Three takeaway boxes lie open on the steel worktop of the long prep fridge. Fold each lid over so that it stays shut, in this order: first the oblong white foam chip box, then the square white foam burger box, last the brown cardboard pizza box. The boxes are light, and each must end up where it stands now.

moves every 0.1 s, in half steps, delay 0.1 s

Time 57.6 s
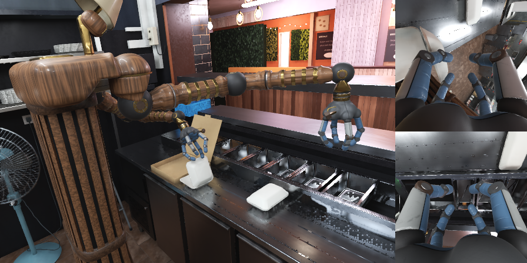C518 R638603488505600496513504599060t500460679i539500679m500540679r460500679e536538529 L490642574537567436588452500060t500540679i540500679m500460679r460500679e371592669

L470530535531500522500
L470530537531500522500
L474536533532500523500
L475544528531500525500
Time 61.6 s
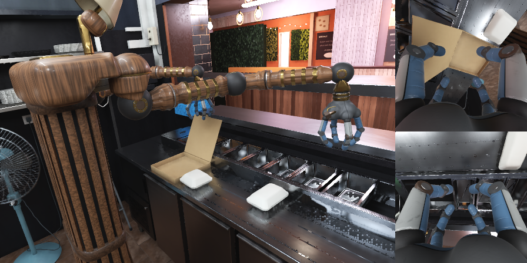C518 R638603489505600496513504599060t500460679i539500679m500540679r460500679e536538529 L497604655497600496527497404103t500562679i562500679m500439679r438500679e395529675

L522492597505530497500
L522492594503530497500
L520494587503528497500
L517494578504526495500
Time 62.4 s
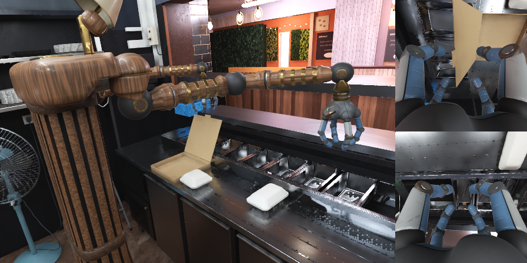C518 R638602489505600495513504599060t500460679i539500679m500540679r460500679e536538529 L505602687500600499492499400103t500562679i562500679m500439679r438500679e401531673

hold
hold
L503536505
L507572511
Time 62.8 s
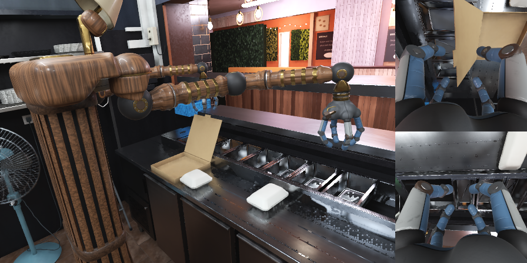C518 R638602488505600496513504599060t500460679i539500679m500540679r460500679e536538529 L506604687500600500492500400103t500562679i562500679m500439679r438500679e401532673

L502586507
L493580499
L477566484
L463544473
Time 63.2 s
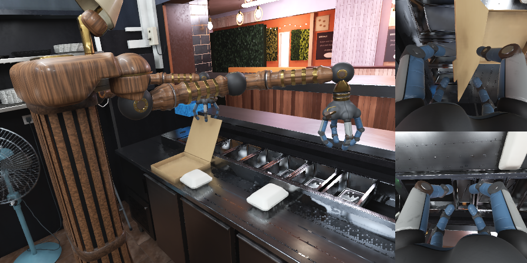C518 R638603489505600495513504599060t500460679i539500679m500540679r460500679e536538529 L505622687499600499492499400103t500562679i562500679m500439679r438500679e401541674

L457510468e467516512
L456484465
L453470462
L447466457
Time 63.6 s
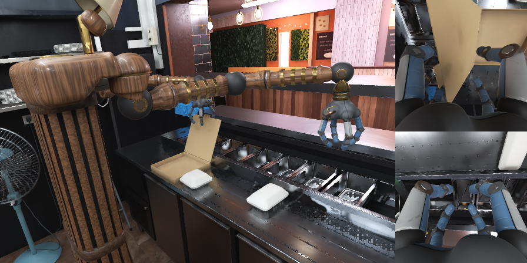C518 R638602489505600496513504599060t500460679i539500679m500540679r460500679e536538529 L496621679500600500492500400103t500562679i562500679m500438679r438500679e391540677

L436466449
L427468441497500503500
L422474437496500505500
L422480435495500503500
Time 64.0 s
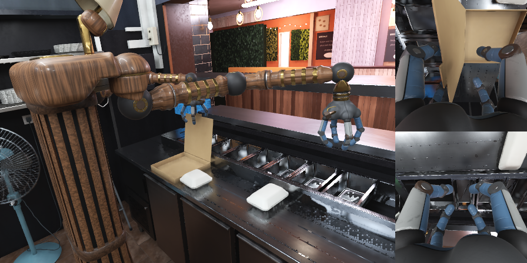C518 R638602489505600496513504599060t500460679i539500679m500540679r460500679e536538529 L481615667499600500492500400103t500562679i562500679m500438679r438500679e378536680

L420488433
L419496435496500505500
L420506436
L422516435496500505500e458518505
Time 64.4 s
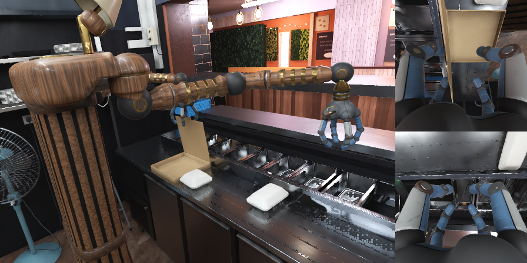C518 R638602489505600496513504599060t500460679i539500679m500540679r460500679e536538529 L464614653498600499492499400103t500562679i562500679m500438679r438500679e365534682

Re504510495 L423524436495500503500e463524501
L424530439
L427536441496500505500
L428544442
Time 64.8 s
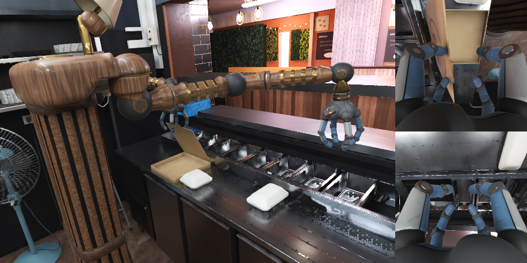C518 R638602489505600495513504599060t500460679i539500679m500540679r460500679e536539528 L448621639496600497492497400103t500562679i562500679m500438679r438500679e355538682

L433554443497500503500
L437560447497500503500
L443566452497500503500
L447572457497500503500e481554498
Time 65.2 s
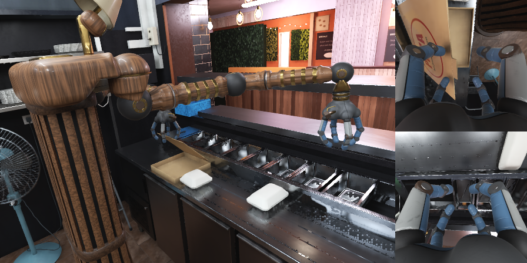C518 R638602489505600496513504599060t500460679i539500679m500540679r460500679e536539528 L435634627494600496492495400103t500562679i562500679m500438679r438500679e350545682

L453578462496500502500e484558495
L458582466e488556493
L464584471499500502500e493558492
L469586475499500502500e499560489
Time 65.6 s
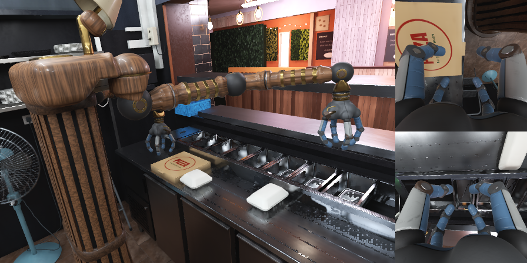C518 R638602489505600496513504599060t500460679i539500679m500540679r460500679e536539528 L426652620493600494492493401103t500562679i562500679m500438679r438500679e346558680

L475590480499500502500e499560489
L480590484e502554488
L486578489e502548488
L489564494e502540488
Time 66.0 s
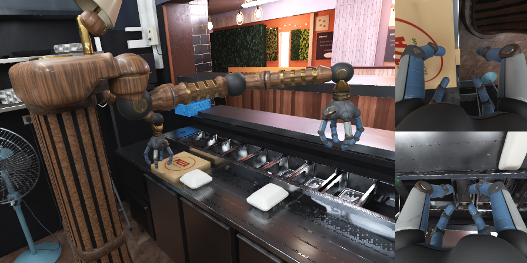C518 R638602489505600495513504599060t500460679i539500679m500540679r460500679e536539528 L422673616492599493492493401103t500562679i562500679m500438679r438500679e346569678

L494550498e505530491
L497534497e505522494
L498516499
L498504499500500500500
